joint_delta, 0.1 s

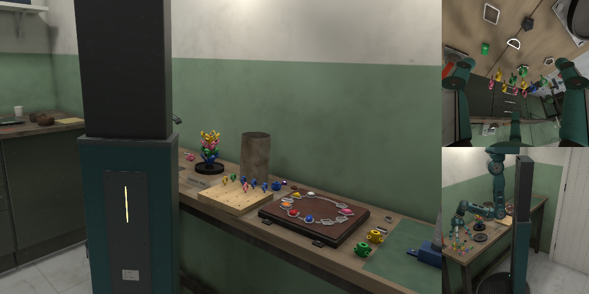R joints -8 -11 126 -3 -86 -134, 341 94 931, -7 41 -91, -84 47 28, 148, tips 0 -84 153, 73 42 153, -73 42 152. Torso joints 791. Base. Camera -918 -278 1254, 96 5 -27, 6 -100 3

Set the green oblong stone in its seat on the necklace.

R472516517458458518492t500508500i493496500m507496500 B500500500
